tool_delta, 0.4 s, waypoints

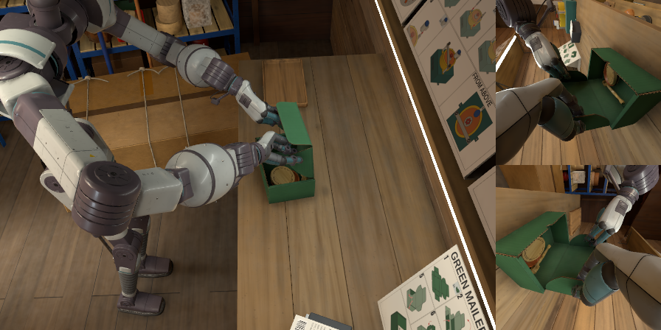R 89 1097 1062, 86 51 7, -7 -2 100, 0, tips 24 47 152, 25 65 154, 9 56 78. L 54 1099 1249, 82 52 22, -27 3 96, 0, tips 23 -46 153, 33 -63 154, 8 -67 152. Base. Camera 1278, -4 73 68, 100 5 0

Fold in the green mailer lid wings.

R502508501513496505500t501514495i502488495m500500500 L503491500486495494500t501486496i498507497m500500500 B500500500
